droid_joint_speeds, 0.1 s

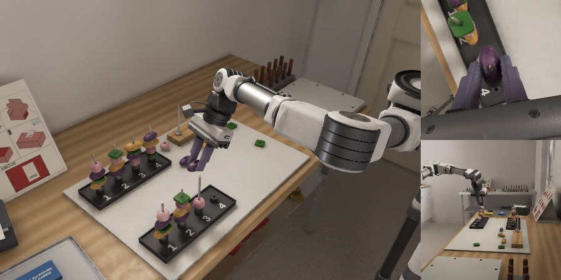R joints -78 108 93 117 -81 -86 72, 685 229 999, 16 39 -91, 93 -38 1, 24. Torso joints 670. Base. Camera 304 924 1643, 36 -73 -58, -88 -47 5

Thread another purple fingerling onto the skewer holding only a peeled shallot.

[-0.08, 0.02, -0.05, -0.04, -0.15, -0.17, -0.30, 0.80, 0.000, 0.000, 0.000, 0.00]
